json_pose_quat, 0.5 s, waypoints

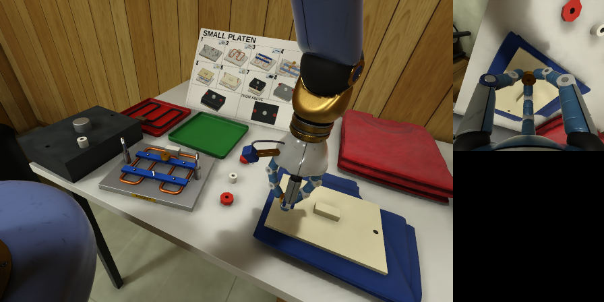R 442 -270 86, 1 0 -100, 99 10 1, 19, tips 0 -18 146, 16 9 146, -15 8 146. Camera 109 -271 416, 74 30 -60, 42 -90 7
{"arm": {"position": [0.442, -0.270, 0.086], "rotation": [0.004, 0.669, 0.743, 0.001], "gripper": 0.019, "thumb": [0.000, -0.018, 0.146], "index": [0.016, 0.009, 0.146], "middle": [-0.015, 0.008, 0.146]}}

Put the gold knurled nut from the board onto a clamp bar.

{"arm": {"position": [0.435, -0.185, 0.096], "rotation": [0.003, 0.184, 0.983, -0.001], "gripper": 0.004, "thumb": [0.000, -0.008, 0.142], "index": [0.002, 0.001, 0.139], "middle": [-0.001, 0.001, 0.139]}}
